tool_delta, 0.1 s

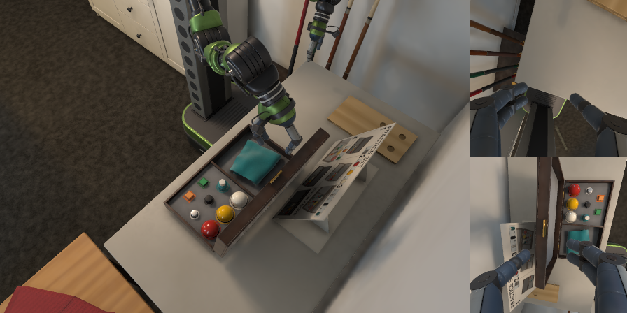R 84 701 446, 5 99 -15, -82 12 55, 55, tips 0 -37 145, 12 36 147, -12 35 146. L 302 978 1077, 0 100 0, -46 0 -89, 65, tips 0 42 145, 12 -41 146, -12 -40 147. Base. Camera 1120, -2 86 50, 100 3 0

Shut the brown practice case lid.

R518479549488492514499t500500500i500500500m500500501 L500500500500500500501t500501500i500500500m500499500 B500500500
